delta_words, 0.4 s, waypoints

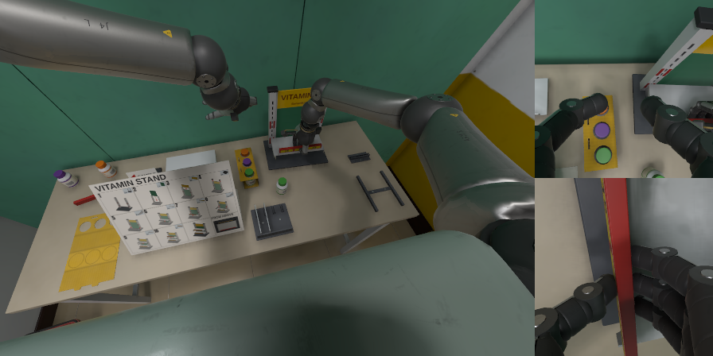R 146 670 586, -1 98 21, -15 -21 97, 5, tips 0 -12 143, 23 11 146, 0 11 146, -23 11 146. L -89 413 533, 3 70 71, 99 -12 8, 25, tips 0 22 145, 23 -102 129, 0 -20 147, -23 -102 129. Base. Camera 784, 0 84 54, 100 0 0

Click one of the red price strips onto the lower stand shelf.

R down 12 tipnear 1 tipright 1 close 5t500532480i500479490m500479490r500479490 L right 0t500500500i500500500m500500500r500501501 B500500500
